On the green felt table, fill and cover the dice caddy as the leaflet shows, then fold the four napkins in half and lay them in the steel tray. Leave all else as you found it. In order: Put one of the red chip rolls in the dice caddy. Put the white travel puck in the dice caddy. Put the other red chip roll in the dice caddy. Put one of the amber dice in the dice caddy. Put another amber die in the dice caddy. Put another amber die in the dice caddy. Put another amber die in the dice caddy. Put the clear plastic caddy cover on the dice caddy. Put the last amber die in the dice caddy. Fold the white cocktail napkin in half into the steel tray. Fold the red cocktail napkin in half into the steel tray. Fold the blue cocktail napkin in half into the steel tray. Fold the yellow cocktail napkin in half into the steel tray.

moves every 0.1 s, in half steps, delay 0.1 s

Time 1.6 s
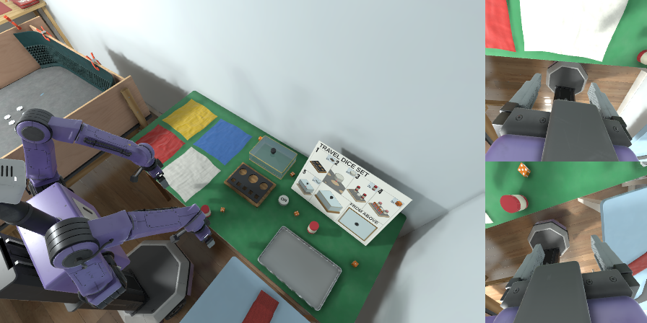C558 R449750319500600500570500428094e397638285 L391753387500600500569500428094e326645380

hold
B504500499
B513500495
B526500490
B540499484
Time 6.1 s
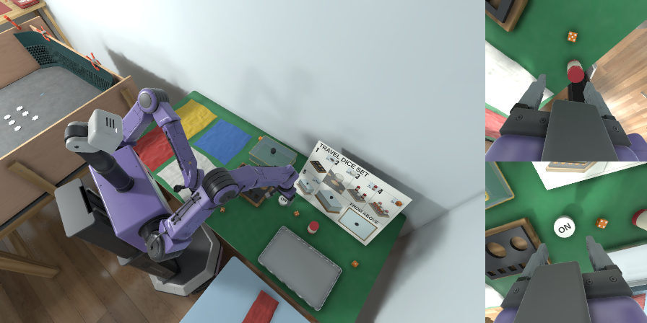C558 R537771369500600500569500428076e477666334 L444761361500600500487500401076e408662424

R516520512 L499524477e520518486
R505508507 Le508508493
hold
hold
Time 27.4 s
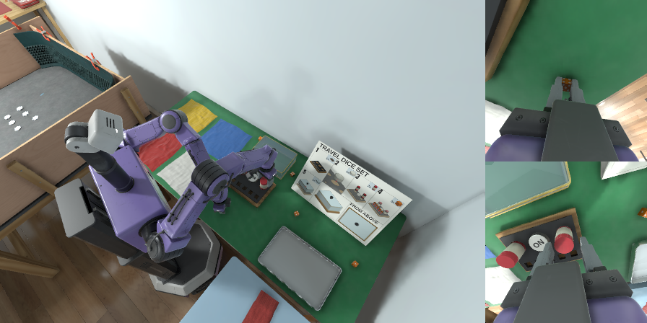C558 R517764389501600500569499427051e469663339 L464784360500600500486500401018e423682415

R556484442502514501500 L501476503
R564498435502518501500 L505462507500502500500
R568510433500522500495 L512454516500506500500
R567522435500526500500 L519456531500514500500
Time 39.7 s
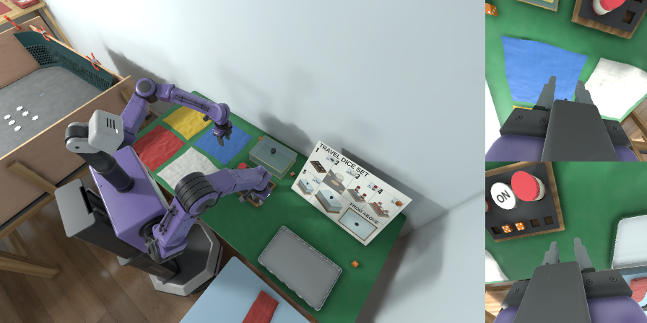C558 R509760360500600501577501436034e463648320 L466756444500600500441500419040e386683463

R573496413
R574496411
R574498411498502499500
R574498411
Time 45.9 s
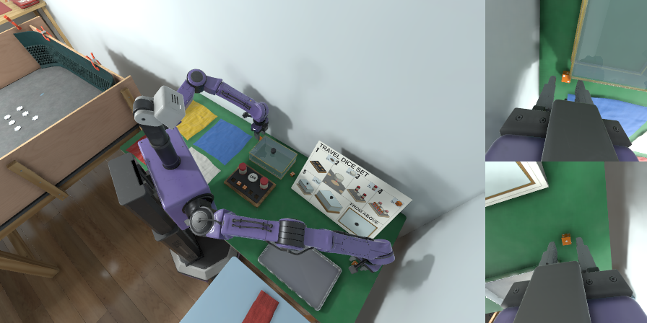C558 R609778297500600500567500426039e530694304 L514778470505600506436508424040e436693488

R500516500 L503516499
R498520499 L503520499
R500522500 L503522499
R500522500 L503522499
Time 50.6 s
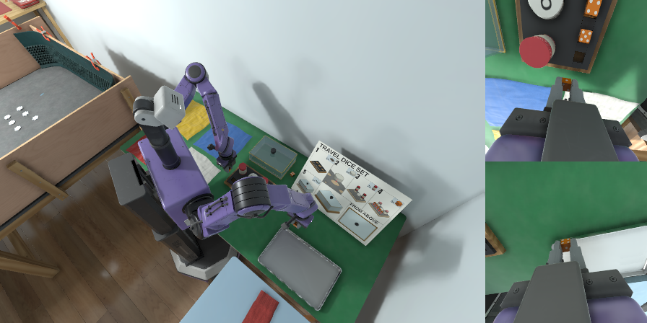C558 R547767337500600500575500434018e499646317 L471771408500600500436500423018e443676476

R441498547499496502500 L524524465e538518469
R458500534 L518518480e524516482
R477500519 L509512492
L506504497501500498500
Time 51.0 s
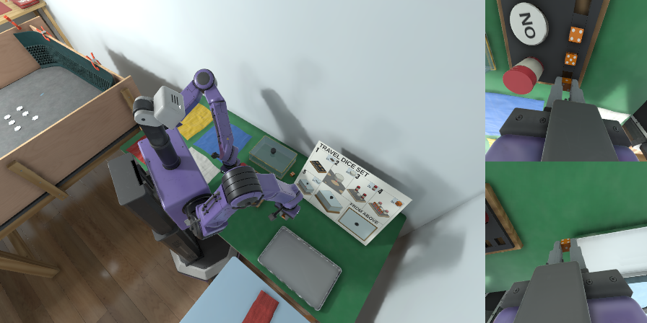C558 R536767346500600500577500436018e494644322 L476776400500600500436500423018e452679469

R499500502
hold
hold
hold
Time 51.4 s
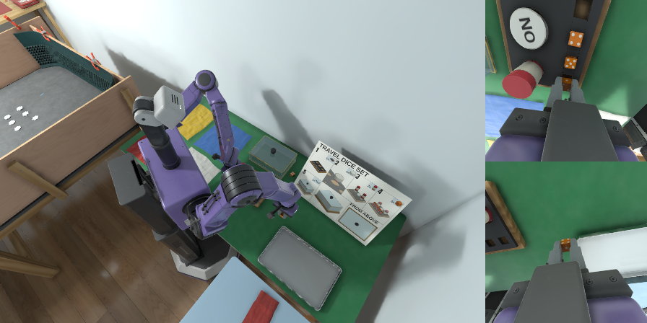C558 R535767347500600500577500436018e493643323 L477776400500600500436500423018e453679469

L501500498
L503502495
hold
L502504497
L500504500
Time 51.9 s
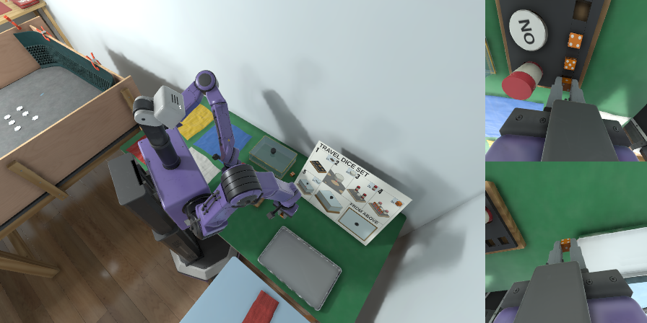C558 R535767347500600500577500436018e493643323 L477776399500600500436500423018e453680468

L500506500
L500508500
L500508500
L500508500
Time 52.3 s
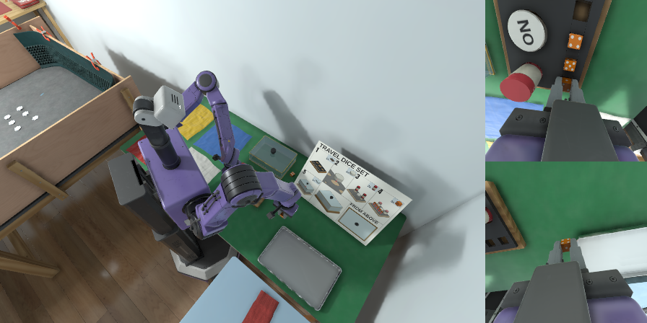C558 R535767347500600500577500436018e493643323 L477777399500600500436500423018e454680468

L500508500
L500508500
L500506500
hold
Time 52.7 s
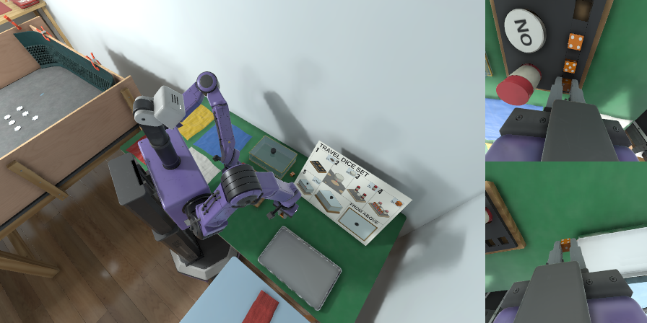C558 R535767347500600500577500436018e493643323 L477779399500600500436500423018e454681467

hold
hold
L500500500500500500512
hold
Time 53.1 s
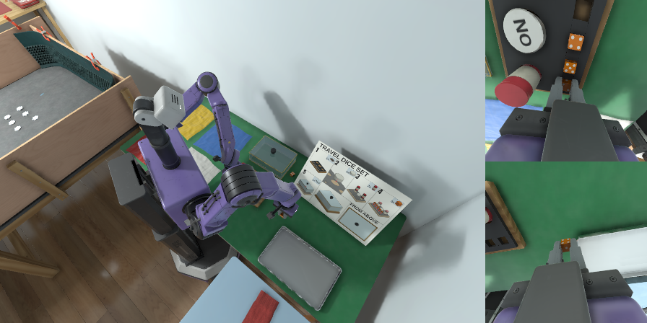C558 R535767347500600500577500436018e493643323 L477779399500600500436500423023e455681467

hold
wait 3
L498488499
L500472500
L500452500e480478511
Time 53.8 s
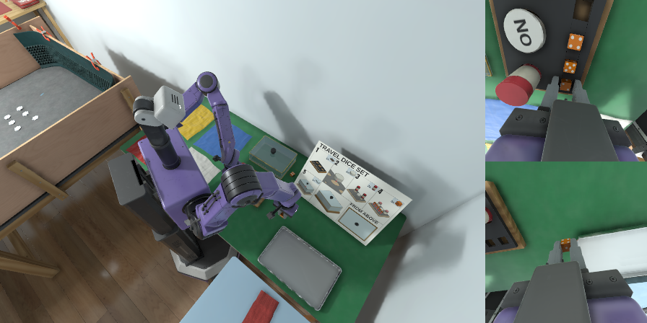C558 R535767347500600500577500436018e493643323 L477778399500600500436500423030e454681467

L500438500e474474513
L503430506500498500500e468470516
L510428515500494500507e463468516
L523434532499486502500
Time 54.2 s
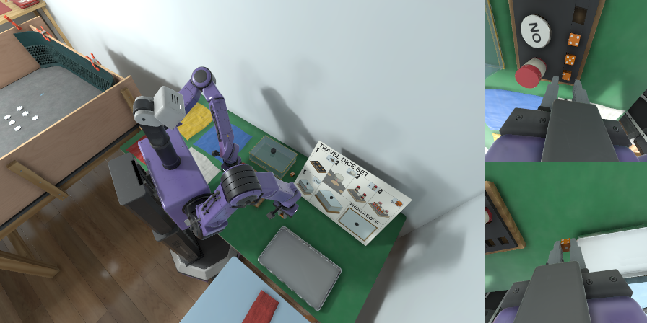C558 R535767347500600500577500436018e493644323 L477767400501600500437500423034e450676469

R496500502 L538442547499478502504
R489502512 L554454558499472502500
R475502523 L567466561502468501503e479494516
R459504539 L581478555502466501500e499504506
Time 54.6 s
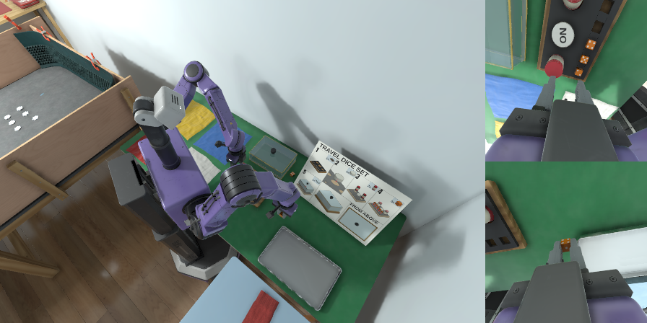C558 R534767348500600500577500436018e493643323 L485757408500600499448499415044e442672474

R442506552 L589488551502466501500e513508498
R432508563 L592494548501468498500e519510490
R427508567503500499500 L593494546501468498505e524510486
R426508569 L594494545501468498500e529514482
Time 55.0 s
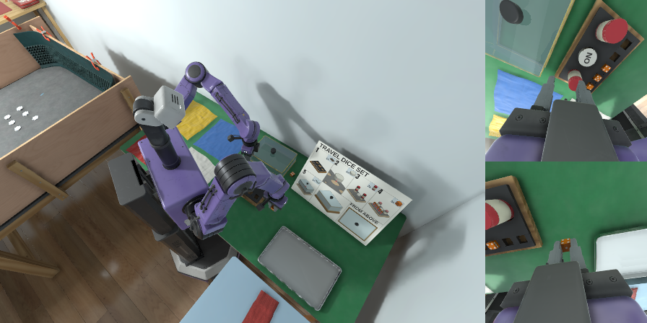C558 R523769357500600499577499436018e489642330 L501754418500600500467500406049e444673474

R426508569 L594494545501468498500e532514477
R427508567 L594496545501468498500e534518476
R430508566 L591500543501470498503
R437512558 L579508538501476498500
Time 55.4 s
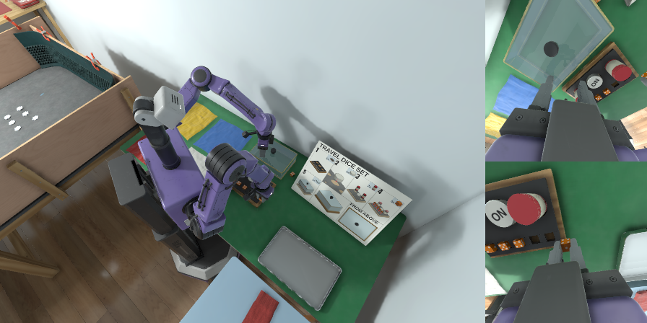C558 R510770369501600500577499436018e483642338 L518753426499600500487500401052e449675470

R447518553 L565518532501484498500
R458522541 L547522522
R467522534 L531522515
R477520524 L517514507
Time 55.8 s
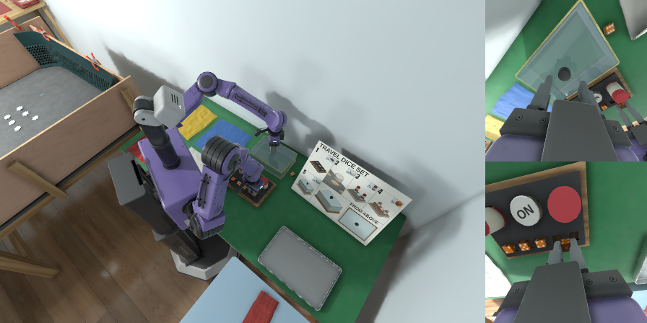C558 R501773378501600500577500436018e479643347 L529756432499600500496500400052e455680466

R483516518
hold
hold
hold
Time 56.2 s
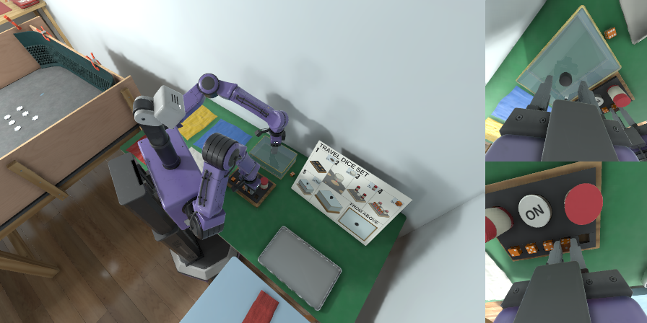C558 R498776381500600500577500436018e479645351 L530758433500600500496500400052e456681465

hold
hold
R498502499500500500492 L500502500
L500506500500498500497
R500506500 L500514500
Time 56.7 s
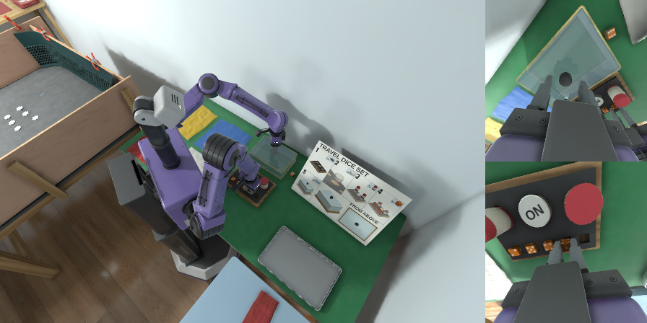C558 R498776381500600501577500436018e479645351 L530758432500600500496500400051e456681465

R500506500 L500518500498498499497
R500508500 L499522502e502516508
R500508500 L497524501
R500508500 L497526501
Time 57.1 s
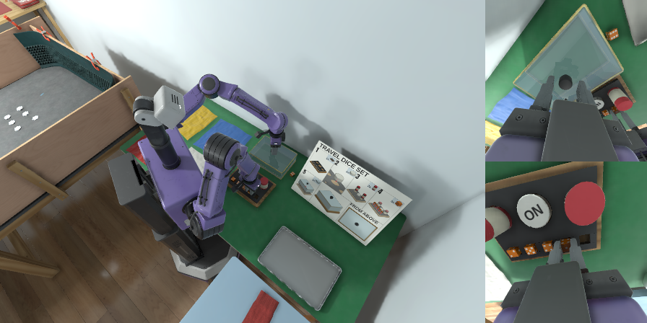C558 R498777381500600501577500436018e479646352 L530761433500600500497500400046e456682466

R500506500 L498524499500500500497
R500506500 L500522500
R500506500 L500518500
L500514500
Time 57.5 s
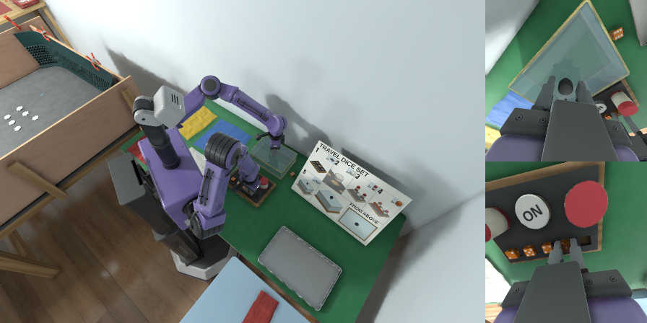C558 R498779381500600501577500436018e480647353 L530765433500600499497499400043e457685466

R500504500 L500508500
L500504500
hold
L500500500500500500492
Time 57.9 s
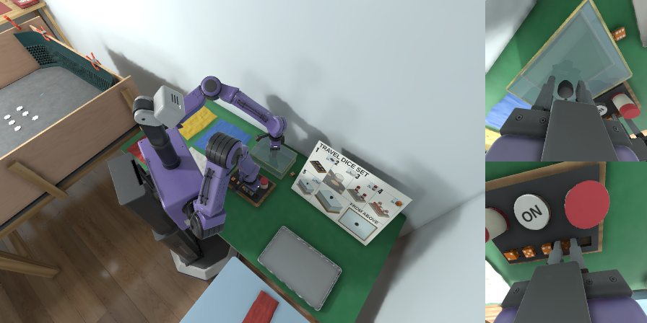C558 R498779381500600501577500436018e480647353 L530767433500600499497499400043e458686466

hold
L500500500500500500492
hold
L500500500500500500492
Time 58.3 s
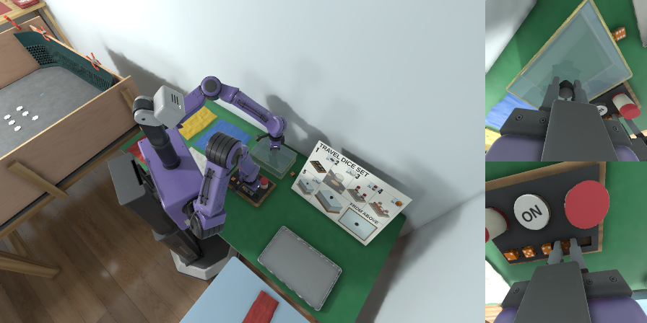C558 R498779381500600501577500436018e480647353 L530767433500600499497499400027e458686466

hold
hold
hold
R500500500500500500510
R500500500500500500508
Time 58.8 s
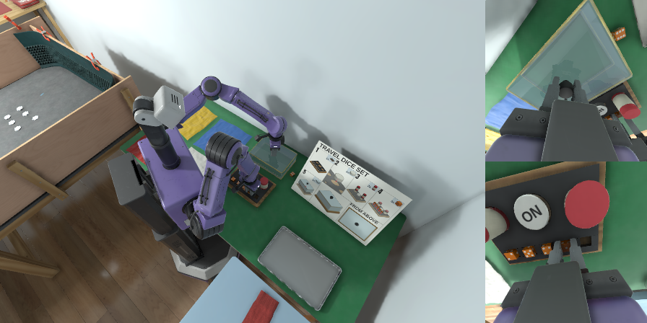C558 R498779381500600501577500436020e480647353 L530767433500600499497499400027e458686466

hold
hold
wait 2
R500488500 L498492499
R500472500 L498482499
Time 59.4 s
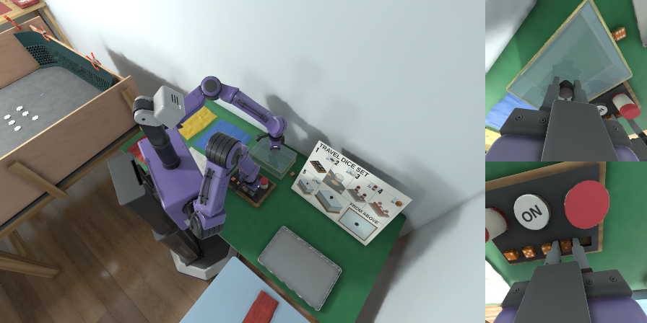C558 R498779381500600501577500436026e480647353 L530767433500600499497499400027e458686466

R503452499500502500500 L496464500
R506440497500506500500 L493452501e488480505
R518434497500516500500 L486440504e481474510
R529438498498528499504 L480438511e475472516
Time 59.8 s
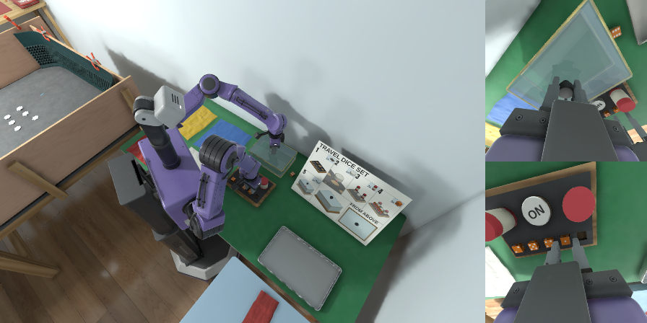C558 R499771381500600501575500434026e477643348 L529761433500600499497499400027e456683466

R538442498498536499500 L468436523
R542450499498540499503e489490475 L456438533
R544460504499542497500e503494483 L444444542
R544474511500542496500e509500496 L438452545
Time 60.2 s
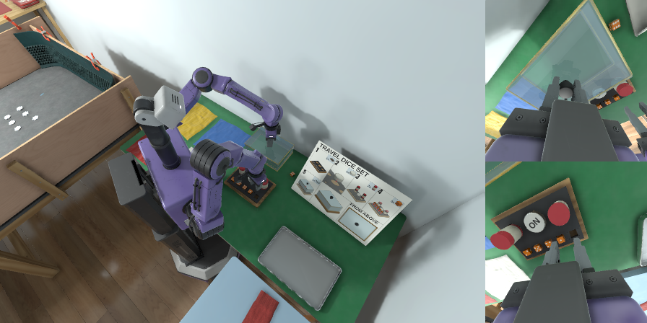C558 R506760381501600500559500419030e472640341 L523750437501600499497499400027e450677470

R542486519499542493500e508506514 L432466551
R541496526499542490500e507510525 L426478552
R539498529499542490503e505512531 L423486555
R539500529499542490500e505512531 L421488554
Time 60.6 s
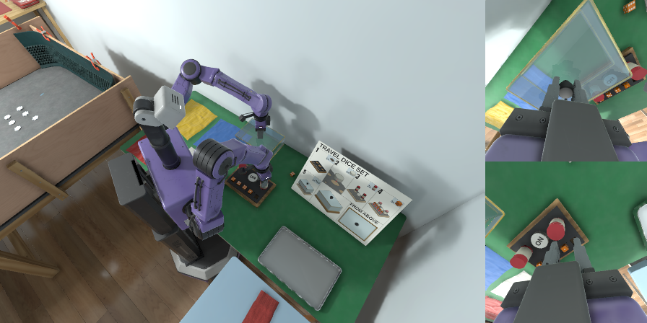C558 R514758384505600499535497406034e474640342 L511744446501600499497499400027e437673479

R537500528501542489500e505514531 L422488552
R538500526500542488500e506514529 L426490550
R538498526500542488500e508514530 L440492541
R540498527499542490503e510516531 L454494532
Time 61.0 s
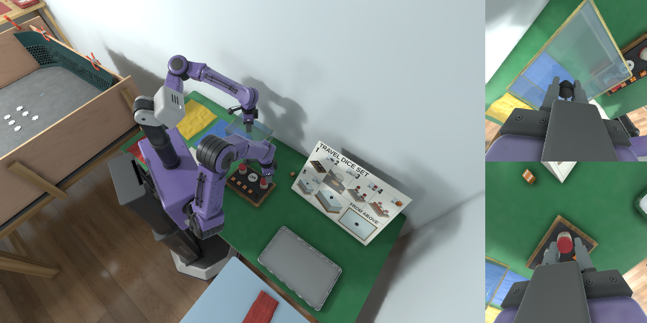C558 R521758390511599496509495401033e475643348 L497743455501600500497500400027e422673487

R540500527500542491500e510518531 L474496517
R536500525500538491500e513518526 L489498507
R525500517501526494500e529510502
R512498507500512496500e545502477
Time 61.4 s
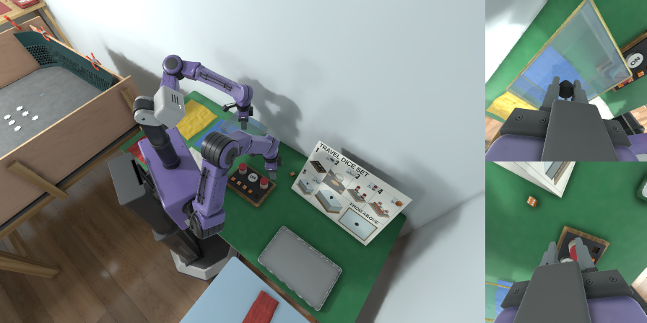C558 R528758395515599492483495402036e477646353 L492742459500600500497500400027e415674489

Re559500458
Re563502453
Re564508452
R505500503501506498500e561514461
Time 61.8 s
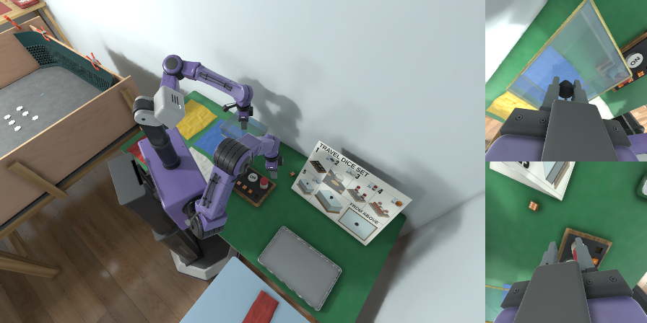C558 R528758395516598492480495402036e487646347 L492742459500600500497500400027e415674489

R518500513500520496500e541518489
R529500521499532493503e516518521
R535500527499540490500e497518542
R537500528499542490500
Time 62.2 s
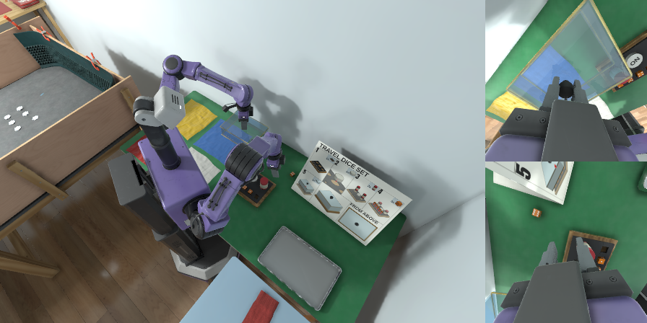C558 R532758397517598490467496406039e495649344 L493742459500600500497500400027e415674489

R537498528501542489500
R538502526500540491500
R540510527500538491500
R543520529498536492500
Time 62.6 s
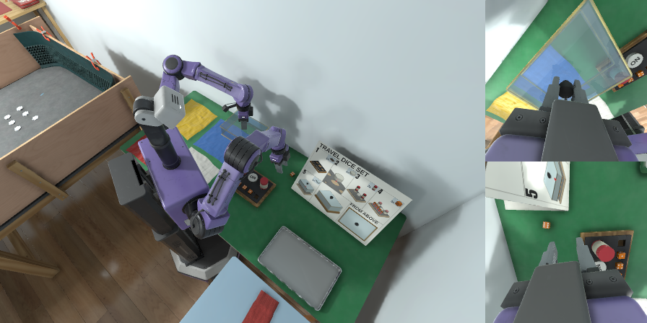C558 R539758403520597485444498417039e493653353 L492742459500600500497500400027e415674489

R547530534499534495500e529554546
R547540534498532496500e543564538
R548546529498530496500e543568534
R541550521499524497500
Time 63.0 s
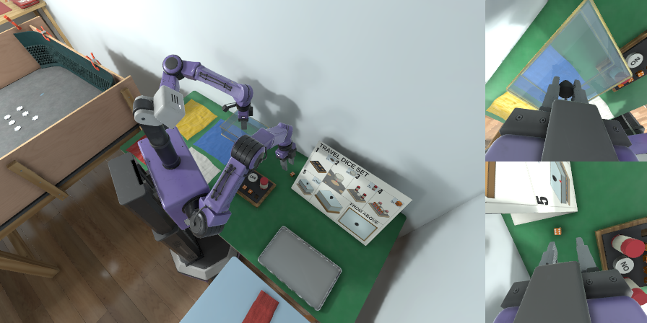C558 R547764409518596479427499432039e498662361 L492742459500600500497500400027e415674489

R531552511499516497500
R521552500e526542510
R512544495e526530499
R508530493e521518491
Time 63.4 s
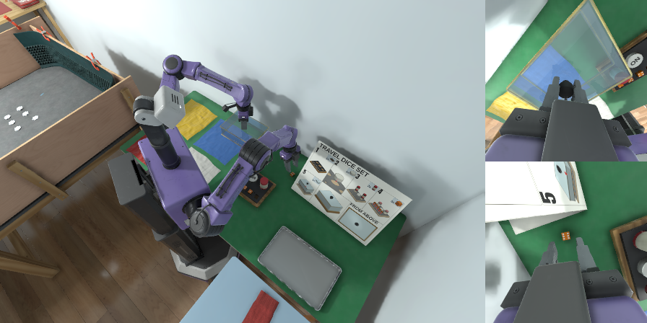C558 R553773410517595476421499439039e503673366 L492742459500600500497500400027e415674489

hold
R501504498
R498500499
hold
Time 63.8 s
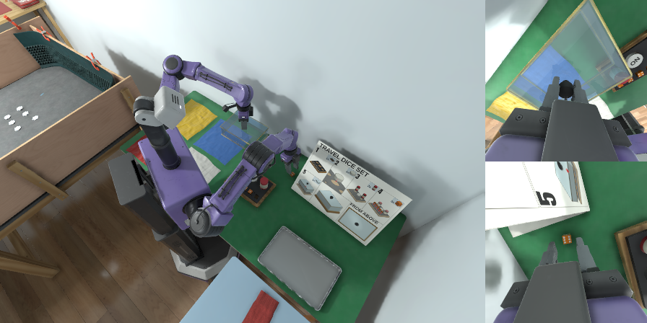C558 R554776410517596476421499439039e506675365 L492742459500600500497500400027e415674489

hold
hold
R498504499
R498510499500500500495
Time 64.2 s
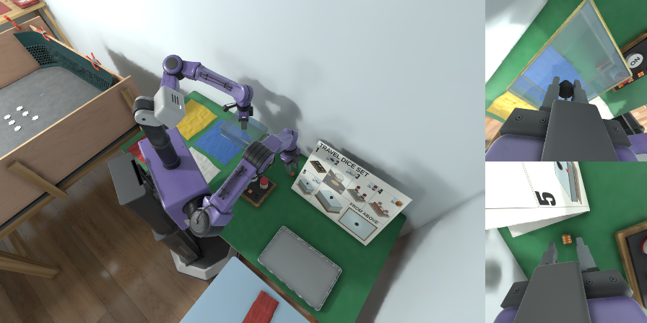C558 R554776410518596476421499439039e506675365 L492742459500600500497500400027e415674489

R499518497501498498500
R500524496
R500528496
R501528494
